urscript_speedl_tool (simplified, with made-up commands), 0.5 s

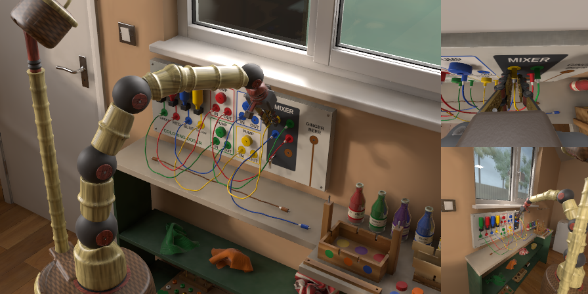R 185 1054 2011, 31 83 47, 84 0 -55, 12. Base. Camera 1346, 0 50 87, 100 0 0

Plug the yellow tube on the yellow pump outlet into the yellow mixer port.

speedl(in_tool([-0.002, 0.000, -0.005, 0.00, 0.00, 0.00]), a=5)
rq_move(216)
set_base([-0.001, 0.000, -0.001])
